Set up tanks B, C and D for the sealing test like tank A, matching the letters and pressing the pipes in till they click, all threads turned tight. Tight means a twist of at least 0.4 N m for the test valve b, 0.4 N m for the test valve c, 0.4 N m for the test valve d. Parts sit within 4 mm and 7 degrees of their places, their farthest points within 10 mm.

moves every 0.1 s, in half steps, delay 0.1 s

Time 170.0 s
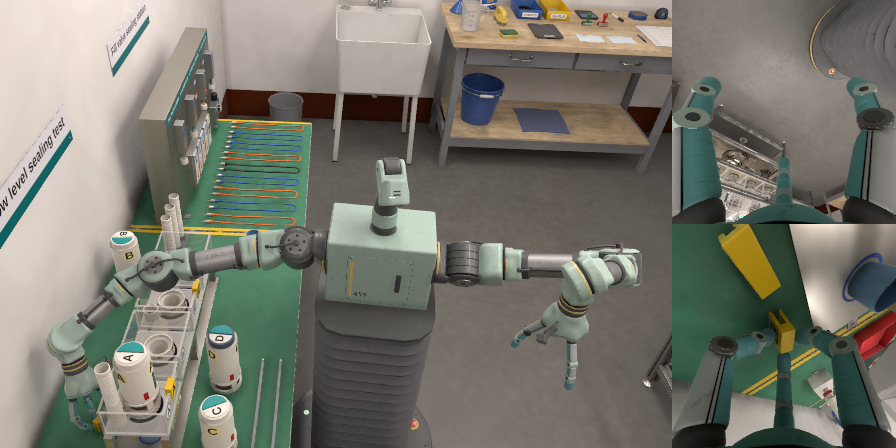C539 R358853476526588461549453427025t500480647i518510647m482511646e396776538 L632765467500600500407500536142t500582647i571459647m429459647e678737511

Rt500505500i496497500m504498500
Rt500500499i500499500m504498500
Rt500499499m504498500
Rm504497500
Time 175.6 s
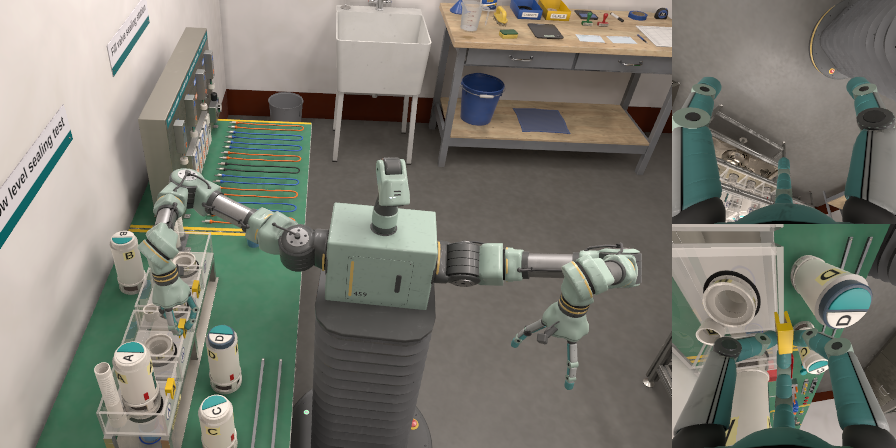C539 R412802512515597483584479450014t500484646i514508646m489506645e407749592 L632765467500600500407500536142t500582647i571459647m429459647e678737511

R501524503
R501524503
R501524503t500506498i494494497m504499499e497518501
R501518503t500502499i498498499m501499500e497516501
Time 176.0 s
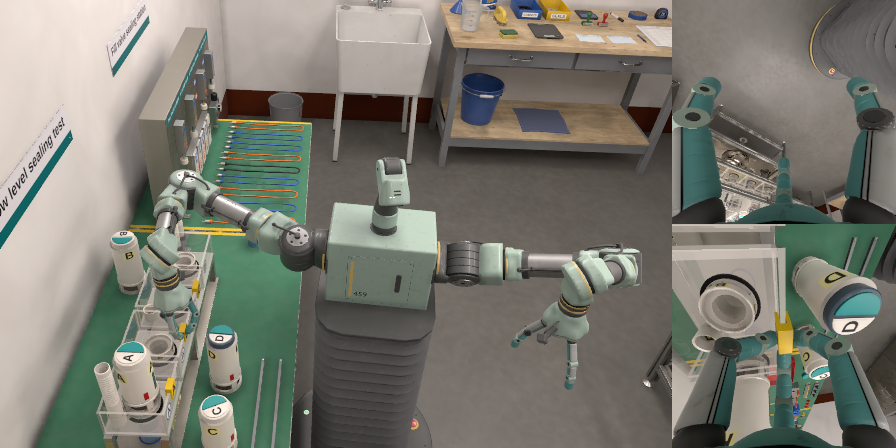C539 R412806512514598484584479449014t500484646i514508646m489506645e406749592 L632765467500600500407500536142t500582647i571459647m429459647e678737511

Rt500499500i501500500m499500500e498508499
Rt500498500i502501500m498501500
Rt500497500i502502500m497502500
Rt500496499i503502499m495503500
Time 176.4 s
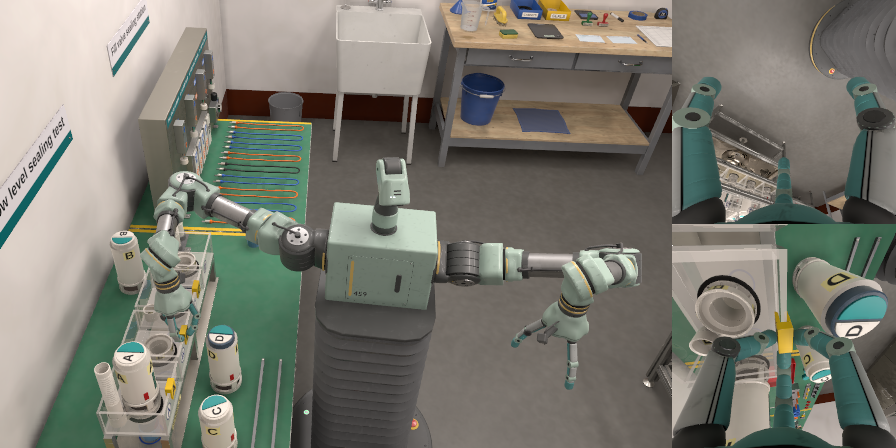C539 R412808512514598483584479449017t500482646i516509646m488507645e406751592 L633765467500600500407500536142t500582647i571459647m429459647e678737511

Rt500497500
Rt500498500m495503501
R499496502i501500500
R501486503
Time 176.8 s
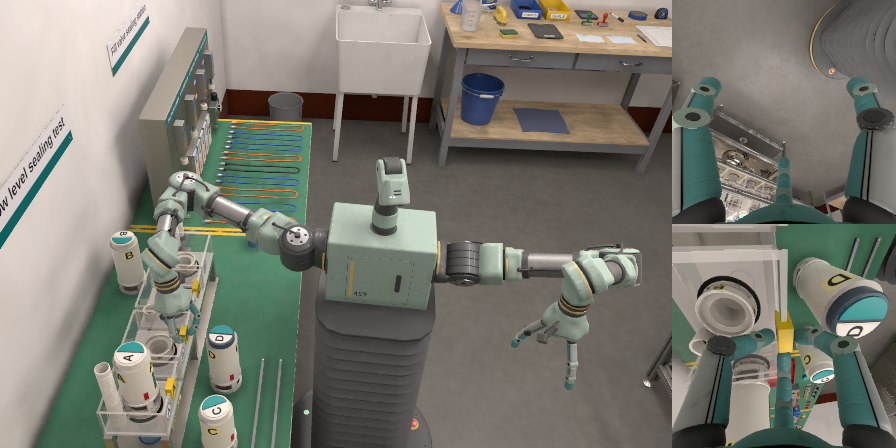C539 R412808512514598484584479449025t500479646i518511645m484509645e406751592 L632765467500600500407500536142t500582647i571459647m429459647e678737511

R501474503m498501501
R501462503t500499500
R501458503i501501501m498501501
R502462501
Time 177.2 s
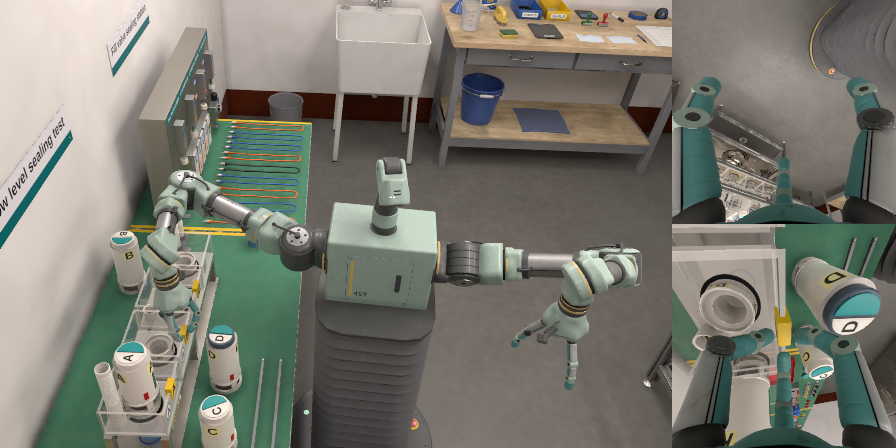C539 R412804512514598484584479449027t500478646i519511646m482510646e406750592 L632765467500600500407500536142t500582647i571459647m429459647e678737511

R502472501
Rt500499500
hold
R499496502
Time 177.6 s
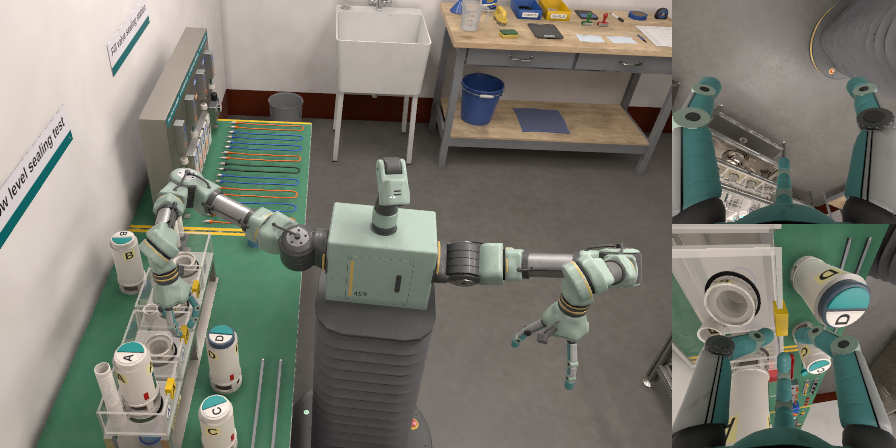C539 R412800512514598484584480449029t500477646i520512646m481511647e407748592 L632765467500600500407500536142t500582647i571459647m429459647e678737511

hold
hold
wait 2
R476496494499498497500t500498500i502501500m498501500e492510489
R449496485498496495500e485516477
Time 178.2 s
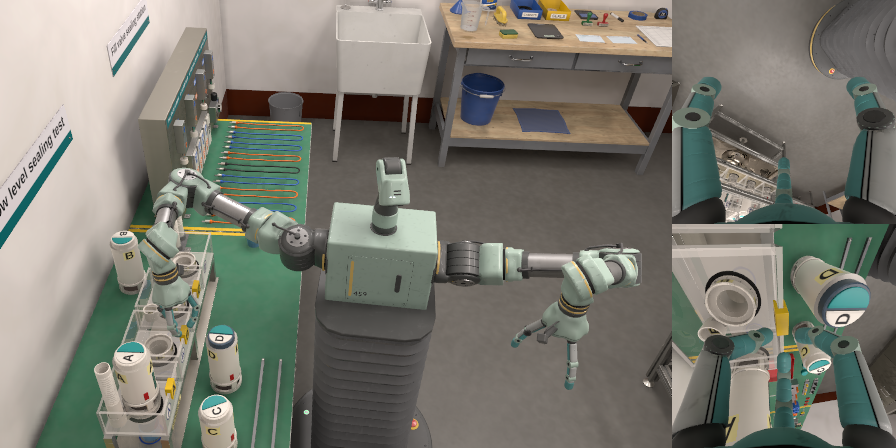C539 R412800512514598484584479449030t500477646i520512646m480511647e406748591 L632765467500600500407500536142t500582647i571459647m429459647e678737511

R414494474497494492500m498501500e476520459
R390494465498492490500
R372494461499492488500
R365496457499492488500
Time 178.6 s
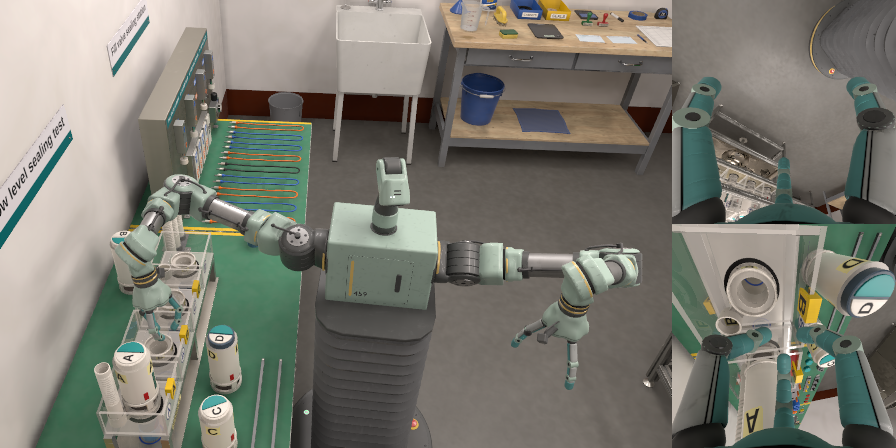C539 R400800508519597483584475452034t500475646i521513647m479512647e404750587 L632765467500600500407500536142t500582647i571459647m429459647e678737511

R363496456497492487500
R365500457497492487500
R368514459497492489500
R378534462498492490500
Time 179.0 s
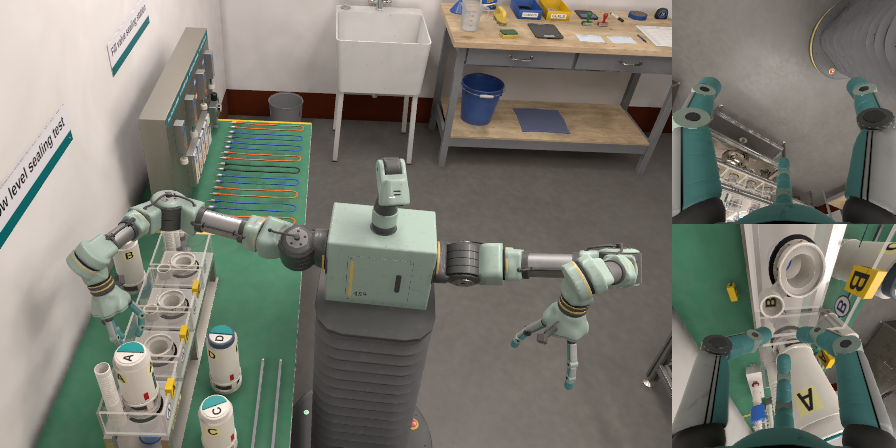C539 R376800499528595484584468456034t500475646i521513647m478512647e397754568 L632765467500600500407500536142t500582647i571459647m429459647e678737511

R406570472499494493500
R439602482
R468626492
R483636498
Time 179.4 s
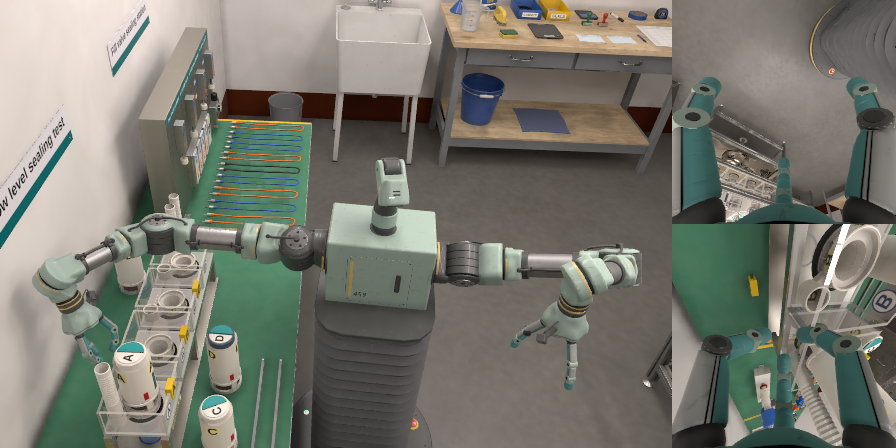C539 R365810495532593484584464459034t500475646i521513647m478512647e395759556 L632765467500600500407500536142t500582647i571459647m429459647e678737511

R488640501499500502500
R491638500
R493618501
R495592502
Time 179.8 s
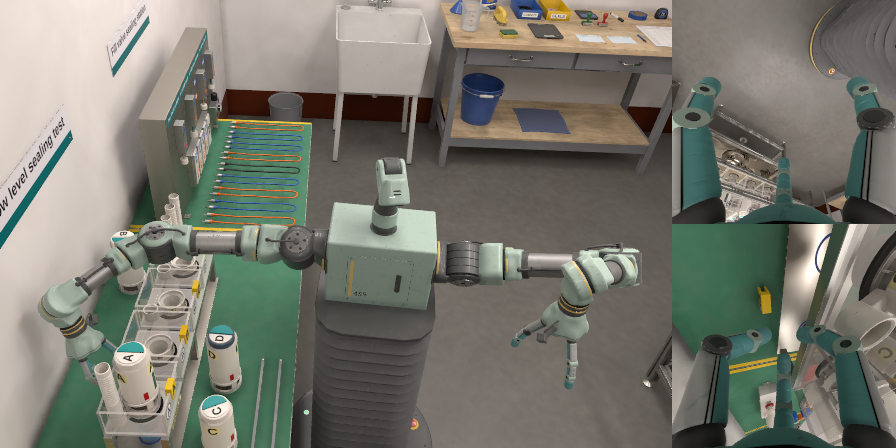C539 R363832495532593484584464459034t500475646i521513647m478512647e395763552 L632765467500600500407500536142t500582647i571459647m429459647e678737511

R496560503
R499534502
R502516501
R502504501500500500500
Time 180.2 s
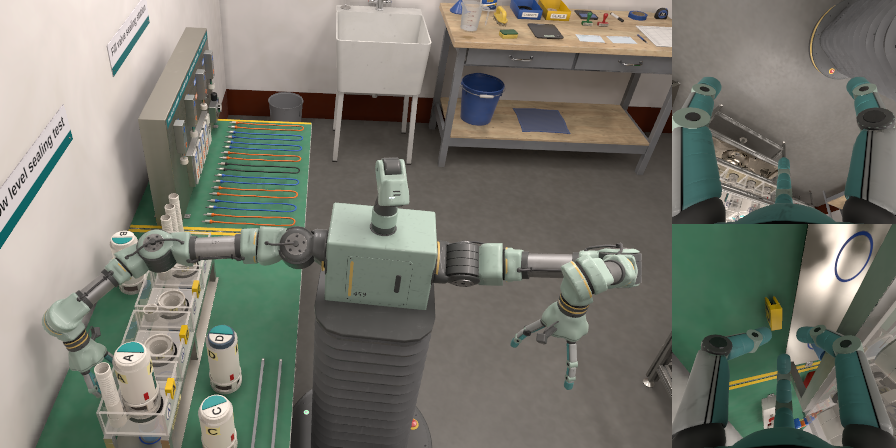C539 R362842495532593484584464459034t500475646i521513647m478512647e395767548 L632765467500600500407500536142t500582647i571459647m429459647e678737511

hold
hold
hold
hold
hold
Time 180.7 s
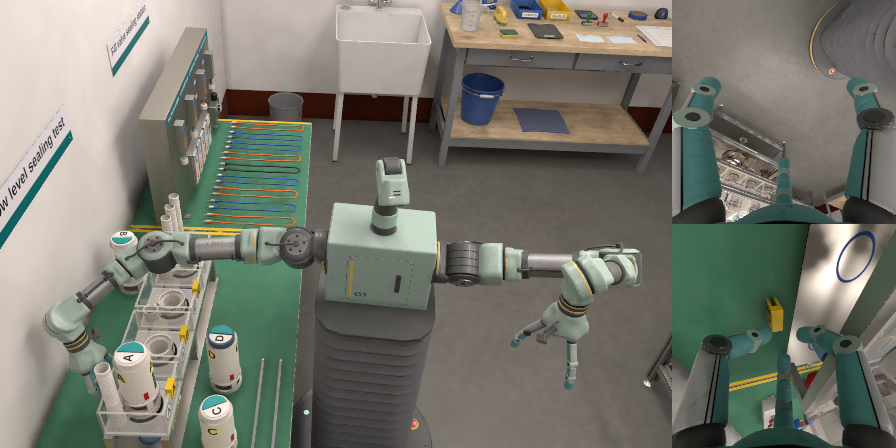C539 R362843495532593484584464459034t500475646i521513647m478512647e395768547 L632765467500600500407500536142t500582647i571459647m429459647e678737511

hold
hold
R504496502
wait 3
R504516502
R504536502
R504550502
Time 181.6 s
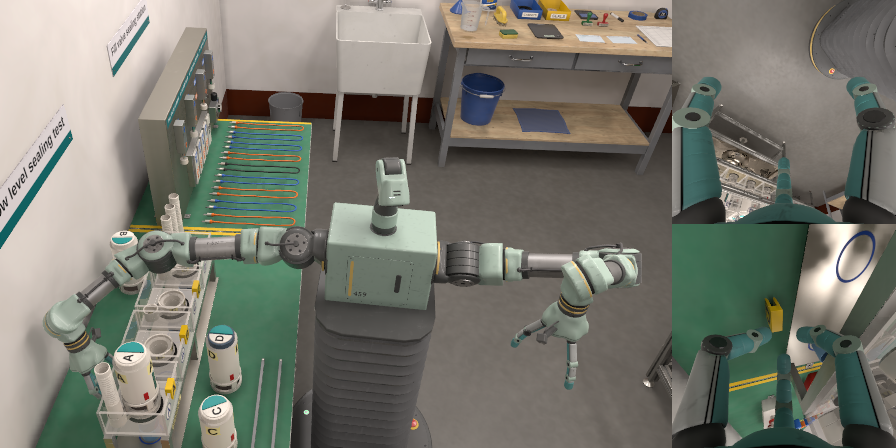C539 R362845495532593484584464459034t500475646i521513647m478512647e395769547 L632765467500600500407500536142t500582647i571459647m429459647e678737511

R504550502
R503540504
R501526503
hold
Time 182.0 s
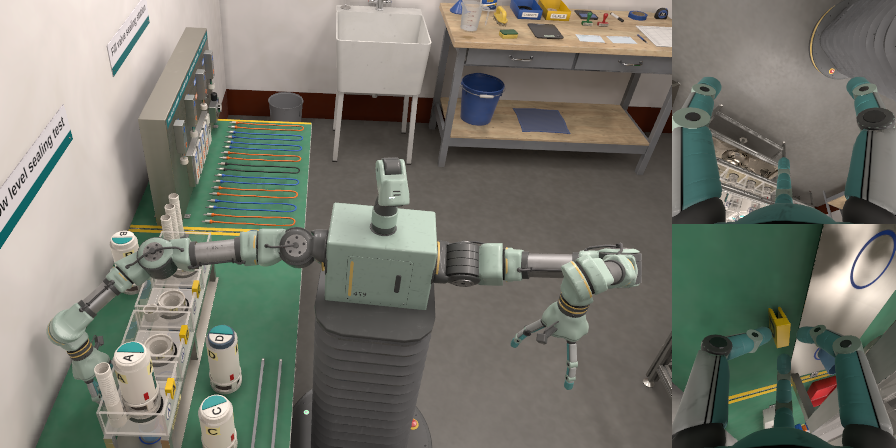C539 R362851495532593484584464459034t500475646i521513647m478512647e395771545 L632765467500600500407500536142t500582647i571459647m429459647e678737511

hold
hold
Rt500503501i497498500m504498500
Rt500504501i496497500
Rt500504500m504498500
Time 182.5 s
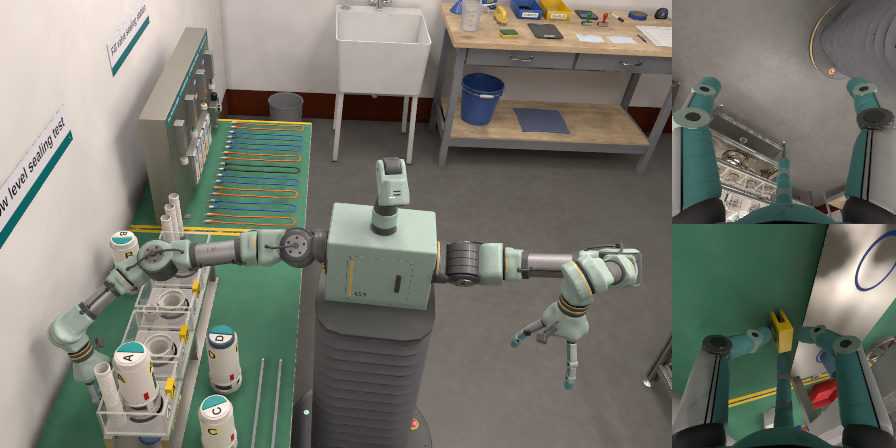C539 R362853495532593484584464459033t500476646i521512647m479512647e395772544 L632765467500600500407500536142t500582647i571459647m429459647e678737511

Rt500506500i496497500m505497500
Rt500506500i496498500
Rt500505500i496498500m505497500
Rt500501500i499500500m505497500
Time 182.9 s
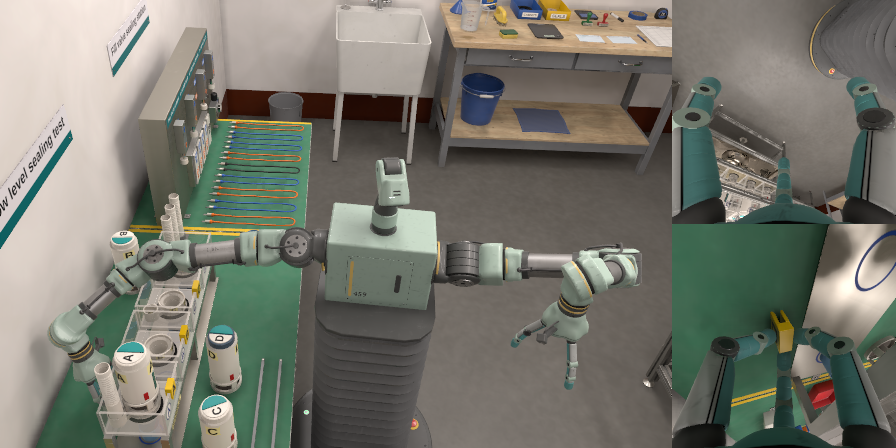C539 R362853495532593484584464459021t500482647i517509647m484509647e395772544 L632765467500600500407500536142t500582647i571459647m429459647e678737511

Rm505497500
Rt500504498i496497498m503498498
Rt500508497i491494496m505497496
hold
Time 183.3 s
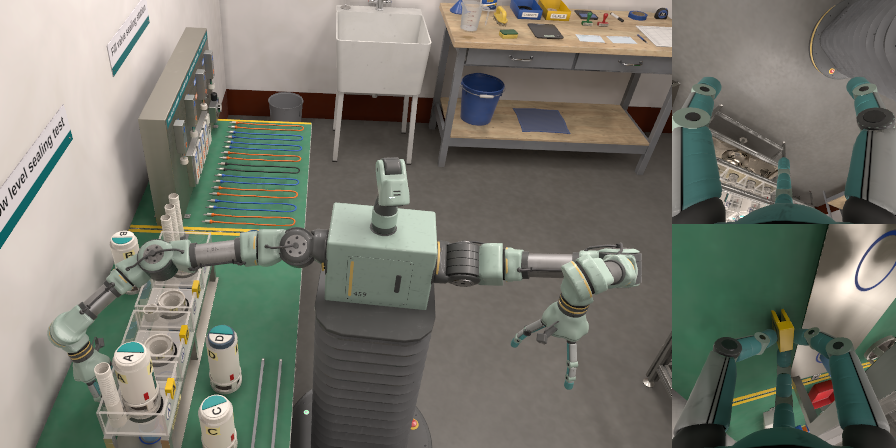C539 R362853495532593484584464459017t500483647i516510647m488507647e395772544 L632765467500600500407500536142t500582647i571459647m429459647e678737511

hold
R504484502m504498498
R504466502i493494496
R505432507i493493496m505498498
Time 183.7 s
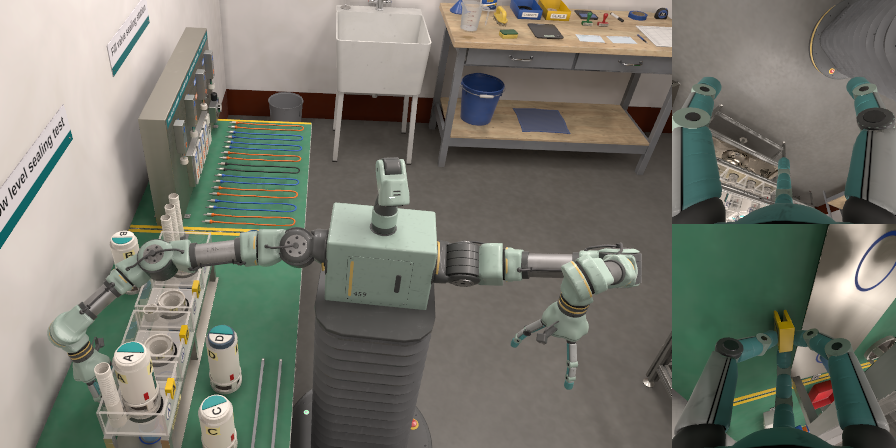C539 R362852495532593484584464459014t500485647i514509647m489506646e395772545 L632765467500600500407500536142t500582647i571459647m429459647e678737511

R507400513t500506497
R512374520
R516360522t500507497
R518354525i493493496
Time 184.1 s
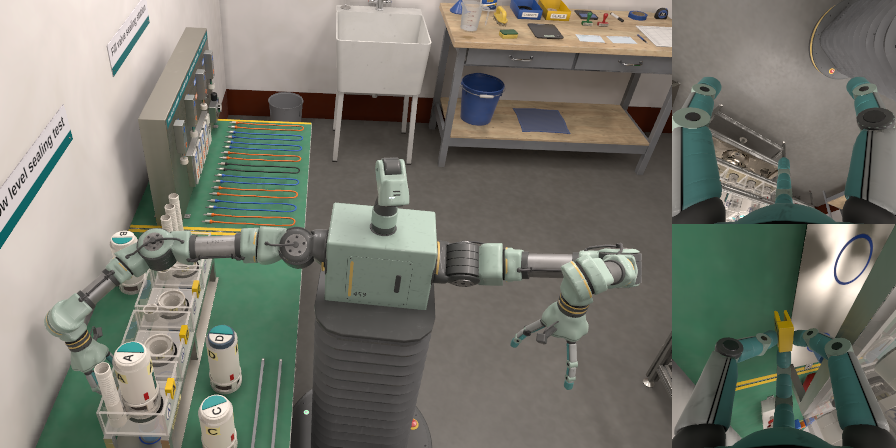C539 R363840496532593484584464459014t500485647i514509646m489506646e395766550 L632765467500600500407500536142t500582647i571459647m429459647e678737511

R518352527e503462551
R518352527t500508496i492492495m506497497
R519352528i491492495
R525356533
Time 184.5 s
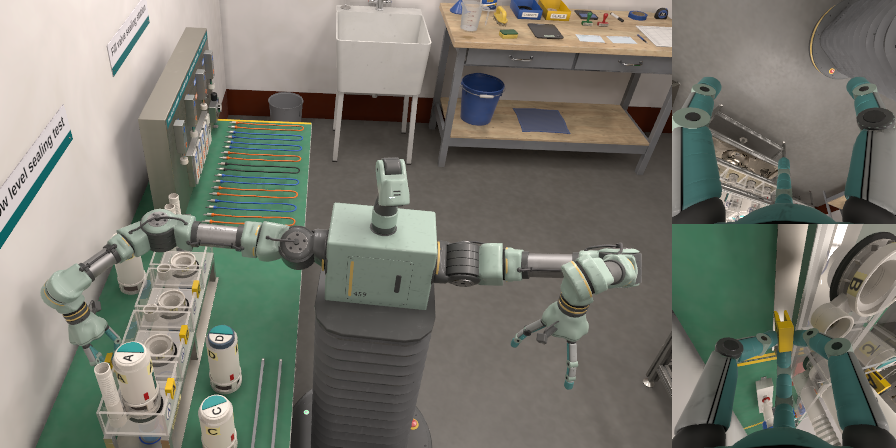C539 R365818499532593484584464459014t500485647i514509646m489506645e395758559 L632765467500600500407500536142t500582647i571459647m429459647e678737511

R533364544
R553392563e519460573
R577426578e531456602
R602460582e541462620
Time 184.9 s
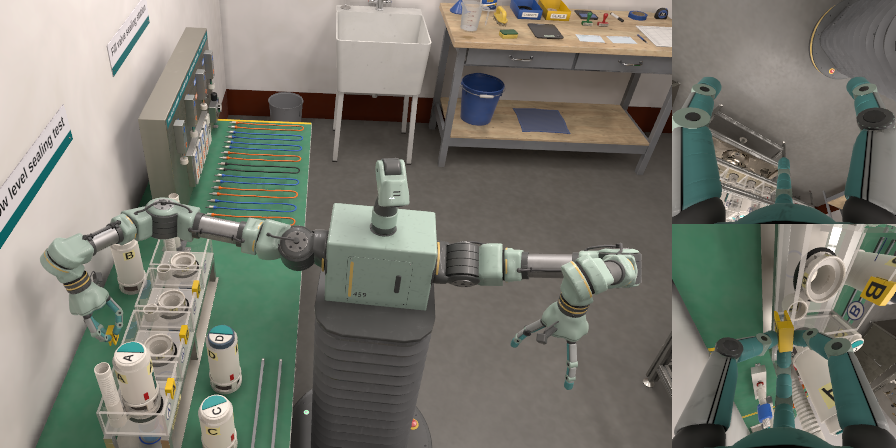C539 R370798505532594484584465459013t500485646i514509646m489506645e397753567 L632765467500600500407500536142t500582647i571459647m429459647e678737511

R622480574501500498500e547470619
R635492543e542480596
R642496508i492491495e530488563
R636500467e511494522
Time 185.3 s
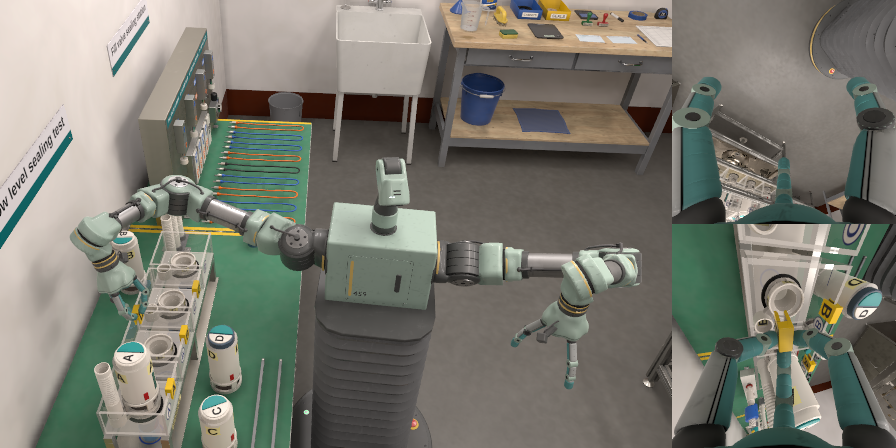C539 R388792517531594484584465459013t500485646i514509646m489506645e405747588 L632765467500600500407500536142t500582647i571459647m429459647e678737511

R626500435e491502482
R612498409m505498498e474508446
R601498397e464516421
R582498403
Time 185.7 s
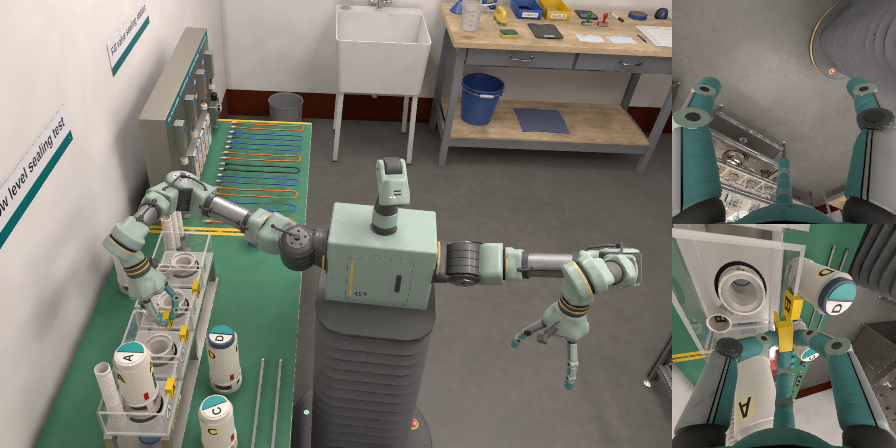C539 R405793509531594485584465459013t500485646i515508646m490506645e404747586 L633765467500600500407500536142t500582647i571459647m429459647e678737511

R562498415
R540498444
hold
hold
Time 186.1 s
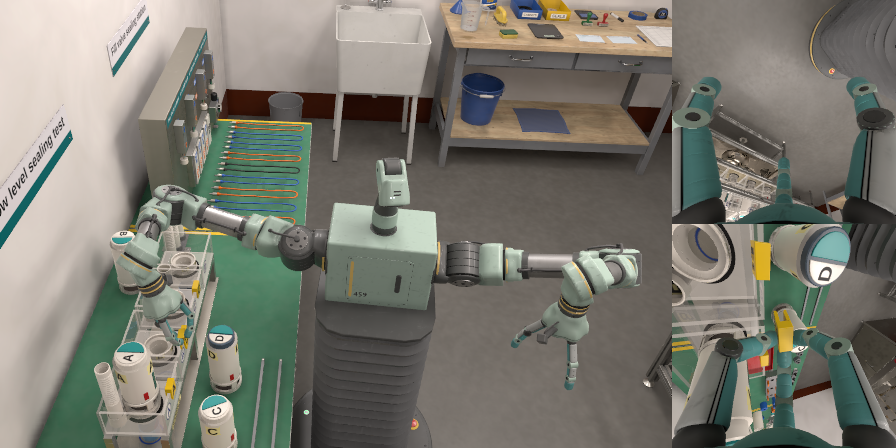C539 R416793495532594485584465459013t500485646i515508646m490506646e399750574 L632765467500600500407500536142t500582647i571459647m429459647e678737511

Rt501508496m504498498
hold
hold
hold
